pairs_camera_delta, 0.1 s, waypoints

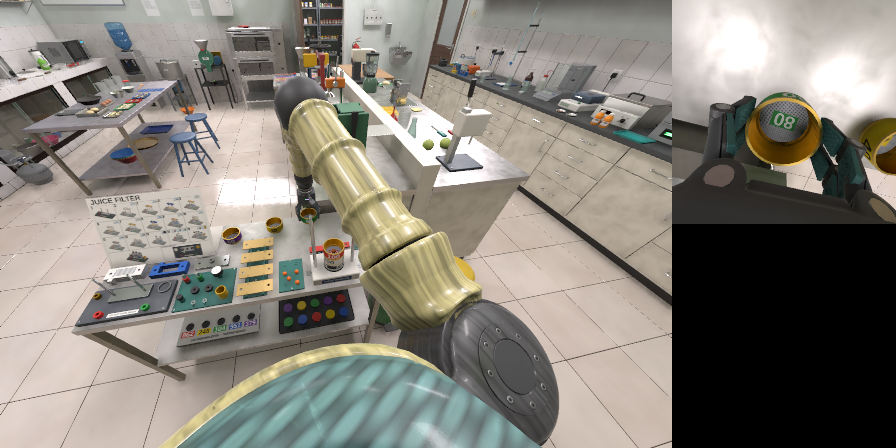R -137 -46 1117, 1 72 69, -98 13 -13, 79. Base. Head -41 44. Camera 802, 0 -72 -70

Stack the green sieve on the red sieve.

position x=+40 y=-16 z=-97 rotation rx=+0.0 ry=-0.1 rz=+0.1 grip=-10 | base forward=+0 left=+0 turn_left=+0.0 | head pan=+0.2 tilt=+0.0
